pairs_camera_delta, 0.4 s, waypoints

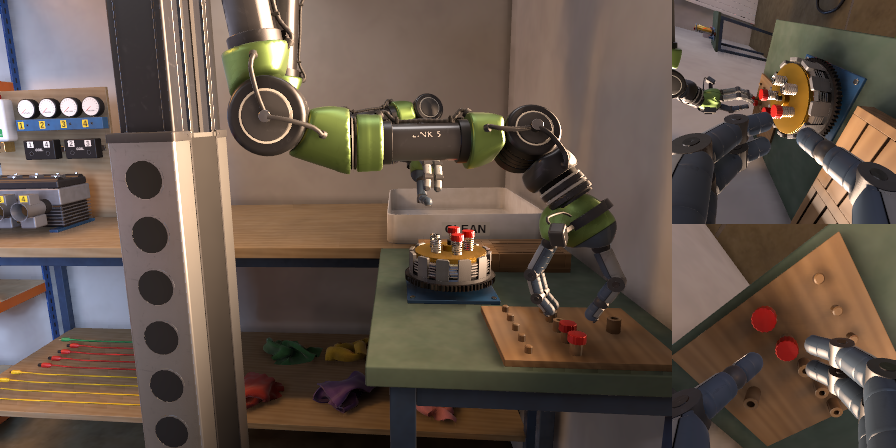R 320 112 662, 3 98 20, -81 -9 59, 34, tips 0 -26 146, 12 25 146, -12 25 147. L 200 -67 1038, 0 65 -76, -12 76 64, 20, tips 0 19 146, 12 -18 146, -12 -18 147. Base. Camera 1167, -3 -98 -20

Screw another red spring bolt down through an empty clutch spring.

R: position x=+1 y=+15 z=+3 grip=-10 thumb thumb_x=+0 thumb_y=+5 thumb_z=+0 index index_x=+0 index_y=-4 index_z=+0 middle middle_x=+0 middle_y=-5 middle_z=+0 | L: position x=+0 y=+0 z=+0 grip=+1 thumb thumb_x=+0 thumb_y=+0 thumb_z=+0 index index_x=+0 index_y=+0 index_z=+0 middle middle_x=+0 middle_y=+0 middle_z=+0 | base forward=+0 left=+0 turn_left=+0.0
